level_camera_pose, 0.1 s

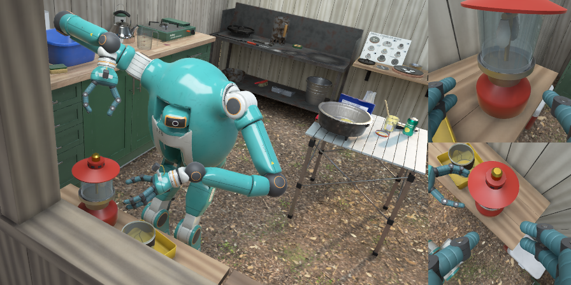R -322 555 1151, -3 87 -48, -94 -18 -27, 50, tips 0 -34 145, 12 33 146, -12 33 147. L -188 784 1010, -92 36 -17, -19 0 98, 108, tips 0 63 145, 12 -62 147, -12 -62 147. Base. Camera 912, 6 48 88, 99 -13 0
R419639538497587452406482473050t500500500i500500500m500500500 L453696502408536483481500598108t500500500i500500500m500500500 B500500500

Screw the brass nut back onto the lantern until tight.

R419638542498585447407479471050 L463688501413547484482500598108
